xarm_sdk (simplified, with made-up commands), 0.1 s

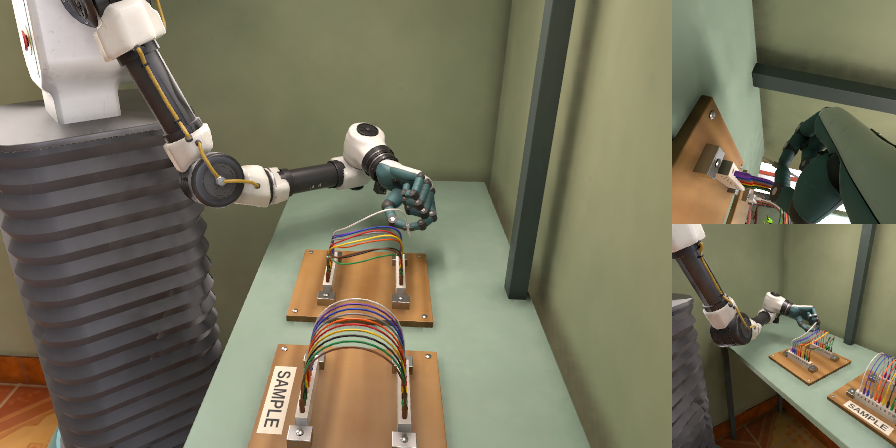R 369 -508 78, -62 -62 -49, 65 -75 12, 0, tips 18 37 106, 19 51 108, 6 44 63, -11 43 56, -22 42 51. Base. Camera -227 -1154 513, 51 74 -44, 82 -57 -1
arm.set_servo_cartesian([368.5, -508.0, 78.2, 165.8, 59.7, 28.6])
arm.set_gripper_position(0)
arm.move_thumb(18.1, 36.7, 106.3)
arm.move_index(19.5, 50.7, 108.0)
arm.move_middle(6.4, 44.5, 63.1)
arm.move_ring(-10.5, 42.7, 55.9)
arm.move_little(-22.1, 41.6, 51.2)
base.move(0.0, 0.0, 0.0)

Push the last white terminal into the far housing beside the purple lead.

arm.set_servo_cartesian([362.0, -505.6, 77.0, 170.9, 67.3, 37.7])
arm.move_thumb(21.0, 59.5, 89.6)
arm.move_index(24.4, 28.7, 88.1)
arm.move_ring(-10.7, 43.0, 55.6)
arm.move_little(-21.3, 40.7, 51.8)
